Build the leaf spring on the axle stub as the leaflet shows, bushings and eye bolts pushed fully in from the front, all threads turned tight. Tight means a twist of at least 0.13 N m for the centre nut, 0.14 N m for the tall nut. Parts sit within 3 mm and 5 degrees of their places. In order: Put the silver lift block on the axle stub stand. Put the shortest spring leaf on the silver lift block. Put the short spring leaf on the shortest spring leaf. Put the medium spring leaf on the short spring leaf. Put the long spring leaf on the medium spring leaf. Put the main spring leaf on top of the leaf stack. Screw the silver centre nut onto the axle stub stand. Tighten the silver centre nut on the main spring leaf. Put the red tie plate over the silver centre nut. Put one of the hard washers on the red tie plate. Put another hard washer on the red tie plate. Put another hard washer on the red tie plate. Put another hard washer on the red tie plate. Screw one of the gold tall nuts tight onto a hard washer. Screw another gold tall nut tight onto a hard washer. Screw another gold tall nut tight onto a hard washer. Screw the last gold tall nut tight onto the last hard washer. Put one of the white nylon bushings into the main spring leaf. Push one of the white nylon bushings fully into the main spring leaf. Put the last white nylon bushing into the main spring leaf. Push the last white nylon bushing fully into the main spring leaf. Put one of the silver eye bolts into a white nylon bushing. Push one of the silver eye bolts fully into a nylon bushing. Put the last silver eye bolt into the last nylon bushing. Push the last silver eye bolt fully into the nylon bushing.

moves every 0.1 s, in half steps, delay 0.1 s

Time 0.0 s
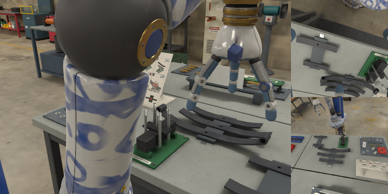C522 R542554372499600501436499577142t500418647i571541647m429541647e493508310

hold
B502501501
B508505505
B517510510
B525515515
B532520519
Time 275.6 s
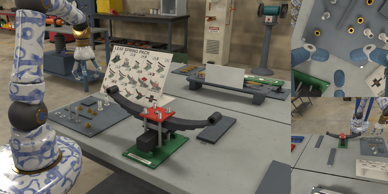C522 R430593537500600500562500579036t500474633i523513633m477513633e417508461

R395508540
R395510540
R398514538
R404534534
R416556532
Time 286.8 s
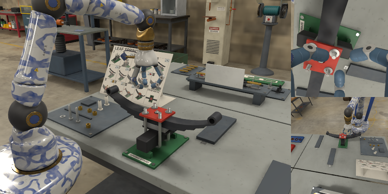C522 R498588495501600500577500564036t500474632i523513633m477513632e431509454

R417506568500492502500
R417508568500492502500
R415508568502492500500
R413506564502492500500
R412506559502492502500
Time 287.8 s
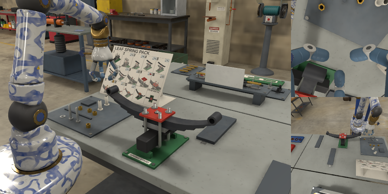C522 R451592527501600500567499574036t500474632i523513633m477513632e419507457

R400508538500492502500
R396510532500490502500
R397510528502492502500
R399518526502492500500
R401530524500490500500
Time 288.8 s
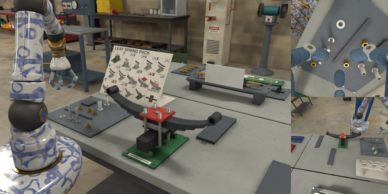C522 R402608542500600499554500584036t500474632i523513633m477513632e412511470

R483598504500490500500
R494582501
R500562498502496500500
R502534498
hold
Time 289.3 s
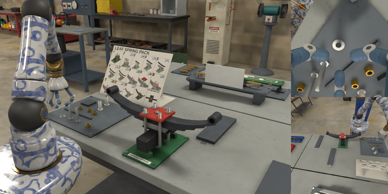C522 R398630543501600499548500588036t500474632i523513633m477513632e411517482

hold
hold
hold
R500522498
R500542496
R500546498
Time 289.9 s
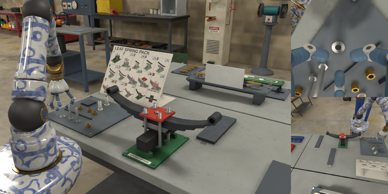C522 R398633542500600500548500588036t500474632i523513633m477513632e411518483

R500538498
R500528498
R500520498
hold
R500502500
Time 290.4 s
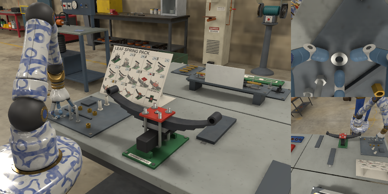C522 R398643542500600500548500588036t500474632i523513633m477513632e411522488

hold
R500500500t500506500i496498500m504498500
hold
Ri496498500m504498500
Rt500503500i496497500m504497500
Rt500502500i496497500m504497500
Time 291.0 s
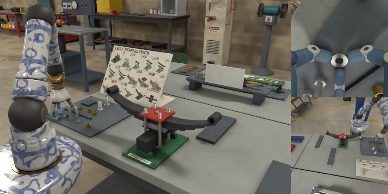C522 R398643542500600500548500588028t500479632i519511633m481511632e411522488

Rt500503500i496497500m504497500
Rt500503500i495498500m504498500
Rt500501500i498499500m502499500
Rt500501499i497499498m503498498
Rt500502497i495497496m505497496
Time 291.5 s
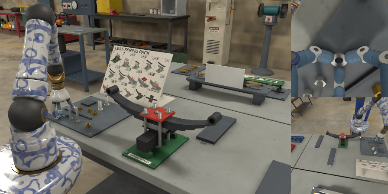C522 R398643542500600500548500588020t500481633i515509633m484509633e411522488

hold
hold
Ri496498497m505498497
hold
Rt500503499
R500494500
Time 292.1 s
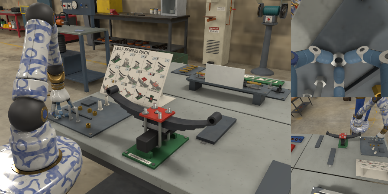C522 R398643542500600500548500588020t500481632i516508632m484508633e411522488

R500486500
R500478500
R500470500
R502454500
R506430499500502502500
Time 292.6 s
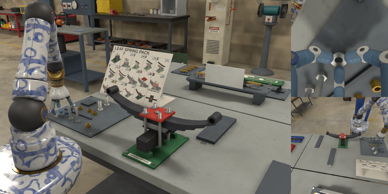C522 R398639542500600500548500588020t500481632i516508632m484509633e411520486

R517410496
R529400493498504500500
R543400490498504500500
R556406486
R572416481500504500500
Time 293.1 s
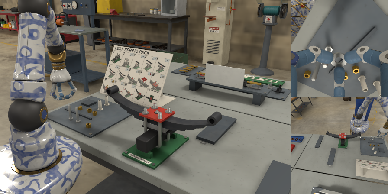C522 R403616541500600500550500587020t500481632i516508632m484509633e413512472

R585430476
R595444474498504500500
R601458474
R605468473498504500500
R606474469
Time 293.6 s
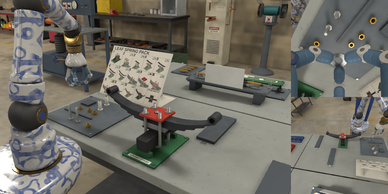C522 R426599535500600500552500585020t500481632i516508632m484509633e416508460

R606476465500502498500
R605476460500502498500
R601476456500504498500
R598476450
R594476443498504500500
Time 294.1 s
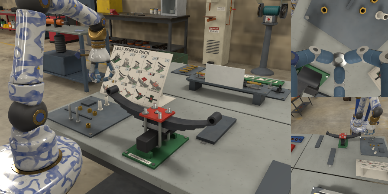C522 R453593525499600500554500584020t500481632i516508632m484509633e420507456

R591474439
R587476434500502498500
R584476428500502498500
R580476422498504498500
R577476419498504500500
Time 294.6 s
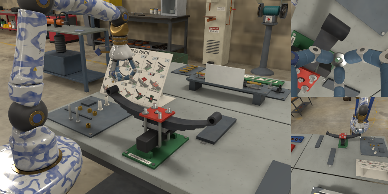C522 R477586509500600501556500583020t500481632i516508632m484509633e423507452

R571476415t500503498i495499498m504497497
R565476412498502500500
R565478410498504498500
R565480410
R563494410500504500500
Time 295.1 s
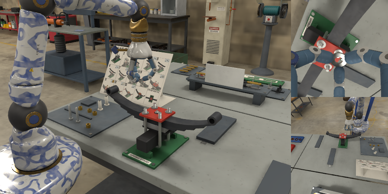C522 R495580487500600500559500581020t500481632i515509633m484508633e426507448

R561514414
R554544427498504498500
R540574446498504498500
R521584468i497497498
R509574487
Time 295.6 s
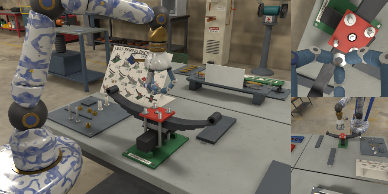C522 R510587467500600500561500579020t500481632i515509633m484508633e434509448

R502550498
R500522500
R498506500500502500500
hold
hold
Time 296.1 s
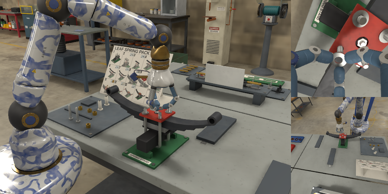C522 R511599465500600500562500578020t500481632i515508633m485508632e437510449

R502512502
R502524504
R502526504
R500518502
R500508500
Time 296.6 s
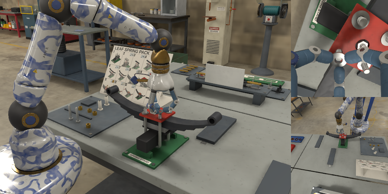C522 R512603466500600500562500578020t500481632i515508633m485508632e439511450

hold
R500500500
hold
R500502500
R500508500
R500514500
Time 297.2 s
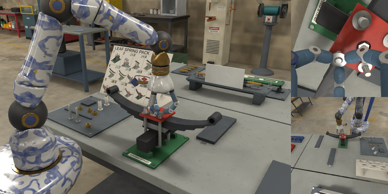C522 R512604466500600500562500578020t500481632i516508633m485508632e439511450

R500518500
R500518500t500503498i497498498m502497498
Rt500501499i499499499m501499499
Rt500499500i501500500m499500500
Rt500498500i501501500m499501500
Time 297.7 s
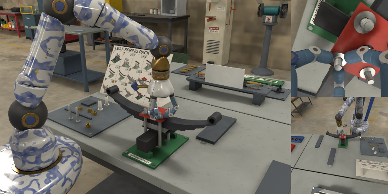C522 R512608466500600500562500578020t500481632i516508633m484508632e441512451

Rt500497500i502502500m498502500
Rt500497500i504503500m496503500
hold
hold
hold
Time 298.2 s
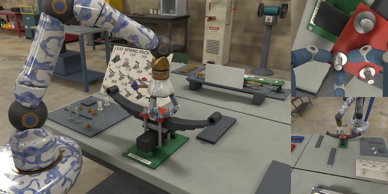C522 R512608466500600500562500578029t500477632i520511633m481511632e440512451

hold
R500474500
R500450500
R498438500
R500444500
R500466500
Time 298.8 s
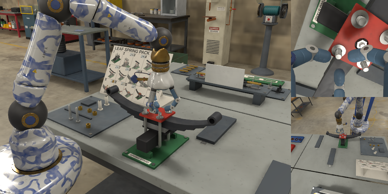C522 R512599466500600500562500578030t500477632i520511633m480511632e438510449

R500488500
R500498500
hold
Rt500500501m500500501
Rt500493506i506504506m494504506
Rt500476514i522513515m478513515
Rt500457515i536521515m464521515
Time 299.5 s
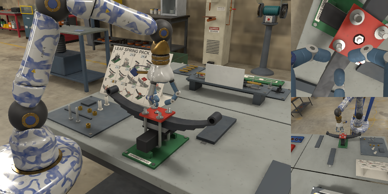C522 R512595466500600500562500578033t500475634i521512634m479512634e437510449

Rt500456508i542525507m458524507
Rt500464500i531518500m468518500
Rt500481497
hold
Ri502501499
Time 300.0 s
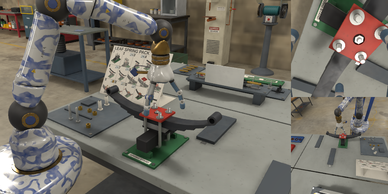C522 R512595466500600500562500578142t500420647i569540647m431540647e437510449

R500498500t500505500i499499499m502499500
R495486506500496500500t500514500i493496500m508496500
R491472513500492500500t500514500i490494500m510494500
R479472526500488500500t500510500i490494500m510495500
R470480537500484500500t500505500i491495500m509495500
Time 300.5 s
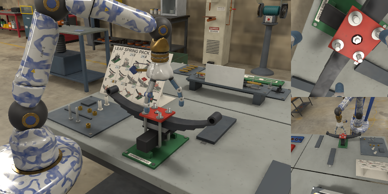C522 R511592467500600500560500580128t500430647i564537647m436537647e435509448

R461488548500480500500t500503500i491495500m509495500
R456492558500480500500t500504500i490495500m509495500
R452494561500480500500t500505500i491495500m509495500
R451494563500478500500t500507500i491494500m509495500
R452494561500478500500t500508500i490494500m510494500
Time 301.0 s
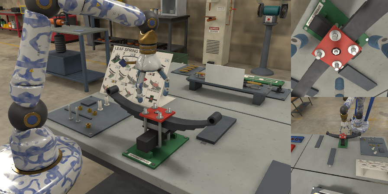C522 R500589480500600500546500589102t500438647i549529647m450529647e429507448

R452494561500478502500t500508500i490494500m510494500
R450494561502478502500t500508500i490494500m510494500
R450494561502478502500t500508500i489494500m510494500
R448494559500478500500t500508500i489494500m511494500
R446494559500476500500t500510500i489494500m511494500
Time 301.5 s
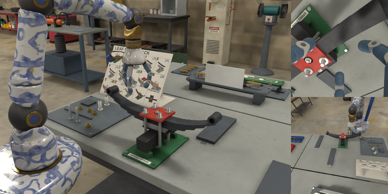C522 R487587496500600500527500596072t500450647i535520647m464521647e424507449

R442494552502476500500t500512500i495497500m510494500
R437494546502476502500t500512500i495497500m505497500
R432494539500476502500t500513500m503498500
R430494533500476502500t500503499i494497498m505497498
R427494527502478500500t500504498i492495497m508495497
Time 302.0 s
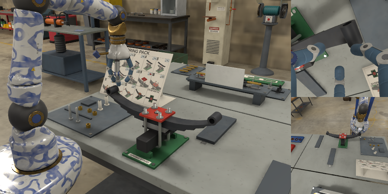C522 R471586509500600499505500600043t500468647i525514647m476514647e420506449

R424496520502478500500t500501500i499500500m501500500
R422496514500476502500t500505499i498499499m502499499
R423498510500476502500t500506499i497498499m503498499
R427508509500476502500t500502501i503502501m497502501
R431520505500474502500
